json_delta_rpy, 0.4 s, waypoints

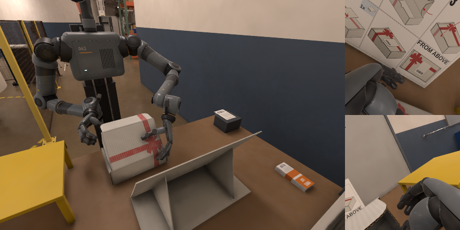R 512 -108 146, 83 40 -40, 49 -86 15, 31, tips 17 23 124, 26 71 124, 6 71 125, -15 70 121. L 657 68 112, 0 -91 -41, -77 -26 58, 88, tips 18 5 123, 28 -99 125, 6 -99 124, -17 -100 121. Base. Camera 1132 -127 563, -74 46 -50, 52 86 2

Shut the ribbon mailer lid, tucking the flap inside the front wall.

{"right": {"position": {"x": -54.9, "y": -2.9, "z": 18.8}, "rotation": {"roll": -19.9, "pitch": 0.3, "yaw": 6.1}, "thumb": {"thumb_x": 0.1, "thumb_y": -0.4, "thumb_z": 0.0}, "index": {"index_x": -0.1, "index_y": -0.6, "index_z": 0.1}, "middle": {"middle_x": 0.0, "middle_y": 0.2, "middle_z": 0.0}, "ring": {"ring_x": 0.1, "ring_y": 0.5, "ring_z": 0.1}}, "left": {"position": {"x": 0.0, "y": -0.1, "z": -0.6}, "rotation": {"roll": 0.0, "pitch": -0.1, "yaw": 0.0}, "grip": 0.93, "thumb": {"thumb_x": -2.0, "thumb_y": 1.1, "thumb_z": 0.2}, "index": {"index_x": 0.1, "index_y": 0.0, "index_z": 0.0}, "middle": {"middle_x": 0.0, "middle_y": -0.6, "middle_z": 0.1}, "ring": {"ring_x": 0.0, "ring_y": 1.0, "ring_z": 0.0}}}
